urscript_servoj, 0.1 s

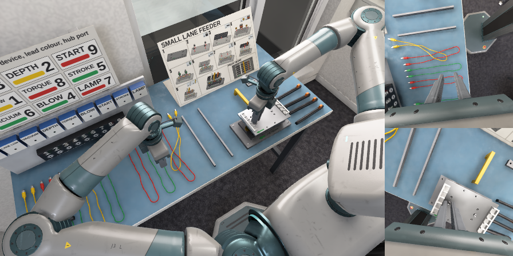R joints 109 39 -106 132 -81 78 73, 444 -155 968, 0 0 -100, 29 -96 0, 12. L joints 106 58 -90 130 106 -95 -17, 450 278 1039, 0 0 -100, -100 0 0, 32. Torso joints 673. Base. Camera 96 315 1775, 47 -23 -85, -50 -87 -4
servoj([1.9085, 0.6809, -1.8520, 2.3016, -1.4195, 1.3528, 1.2696]) # right
rq_move(230) # right
servoj([1.8575, 1.0148, -1.5681, 2.2635, 1.8422, -1.6602, -0.3047]) # left
rq_move(192) # left
set_torso([0.673])
set_base([0.000, 0.000, 0.0000])

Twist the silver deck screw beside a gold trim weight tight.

servoj([1.8787, 0.6940, -1.8194, 2.2990, -1.4288, 1.3815, 0.6190]) # right
servoj([1.8555, 1.0152, -1.5692, 2.2646, 1.8395, -1.6586, -0.3044]) # left
set_torso([0.674])
set_base([0.000, 0.000, -0.0003])
